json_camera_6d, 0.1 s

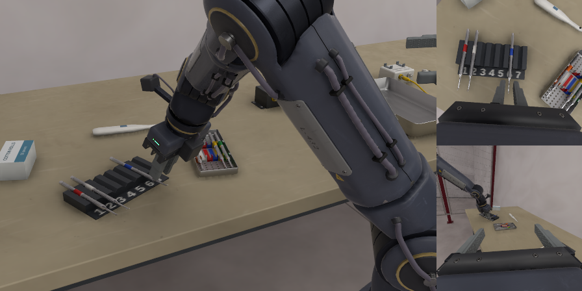R 366 -158 881, -98 1 18, 13 -66 74, 110. L -105 44 883, -38 65 66, 62 -35 70, 16. Camera 1349, 3 -89 -46
{"right": {"position": [0.366, -0.158, 0.881], "rotation": [-0.131, -0.749, -0.649, 0.127, -0.662, 0.739], "gripper": 0.110}, "left": {"position": [-0.105, 0.044, 0.883], "rotation": [-0.686, -0.675, 0.271, 0.621, -0.349, 0.702], "gripper": 0.016}}

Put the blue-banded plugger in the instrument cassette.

{"right": {"position": [0.366, -0.158, 0.882], "rotation": [-0.130, -0.749, -0.650, 0.127, -0.662, 0.738], "gripper": 0.110}, "left": {"position": [-0.105, 0.057, 0.890], "rotation": [-0.686, -0.675, 0.272, 0.622, -0.349, 0.701], "gripper": 0.016}}
